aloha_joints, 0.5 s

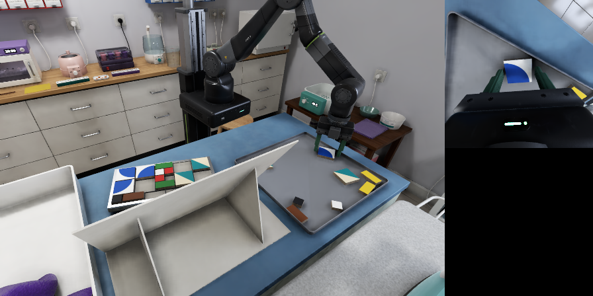R joints -10 55 72 0 54 74, 646 39 24, 0 0 -100, 90 44 0, 67. Torso joints 495. Base. Camera 944 -712 541, -62 52 -58, 64 77 1
[-0.178, 0.960, 1.249, 0.000, 0.935, 1.293, 0.61, 0.495, 0.000, 0.000, 0.000]

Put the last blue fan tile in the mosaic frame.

[-0.177, 0.961, 1.247, 0.000, 0.939, 1.292, 0.48, 0.495, 0.000, 0.000, 0.000]
